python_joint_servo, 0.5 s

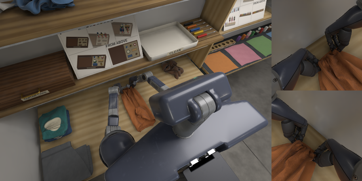R joints 7 38 -26 50 33 -48 -7, 634 -74 21, -5 21 -98, 95 30 1, 2, tips 16 38 125, 22 54 127, 5 54 126, -13 47 122, -28 49 109. L joints -1 36 -26 52 20 -46 12, 626 25 19, -4 -22 -97, -98 18 -1, 1, tips 15 -37 125, 22 -54 127, 3 -54 125, -12 -47 122, -27 -49 109. Torso joints 677. Base. Camera -43 194 1063, 50 -22 -84, -43 -90 -1
right.servo_j([0.117, 0.656, -0.457, 0.871, 0.569, -0.841, -0.126])
right.gripper.move(0.002)
right.move_thumb(0.016, 0.038, 0.125)
right.move_index(0.022, 0.054, 0.127)
right.move_middle(0.005, 0.054, 0.126)
right.move_ring(-0.013, 0.047, 0.122)
right.move_little(-0.028, 0.049, 0.109)
left.servo_j([-0.012, 0.632, -0.449, 0.900, 0.354, -0.806, 0.210])
left.gripper.move(0.001)
left.move_thumb(0.015, -0.037, 0.125)
left.move_index(0.022, -0.054, 0.127)
left.move_middle(0.003, -0.054, 0.125)
left.move_ring(-0.012, -0.047, 0.122)
left.move_little(-0.027, -0.049, 0.109)
torso.move(0.677)
base.move(0.000, 0.000, 0.000)

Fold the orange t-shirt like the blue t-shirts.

right.servo_j([0.194, 0.515, -0.461, 1.169, 0.495, -0.913, -0.098])
right.gripper.move(0.000)
right.move_thumb(0.020, 0.078, 0.103)
right.move_index(0.019, 0.030, 0.115)
right.move_middle(0.005, 0.042, 0.119)
right.move_little(-0.027, 0.049, 0.109)
left.servo_j([0.048, 0.494, -0.455, 1.196, 0.250, -0.881, 0.245])
left.gripper.move(0.000)
left.move_thumb(0.017, -0.059, 0.116)
left.move_index(0.020, -0.039, 0.121)
left.move_middle(0.004, -0.047, 0.122)
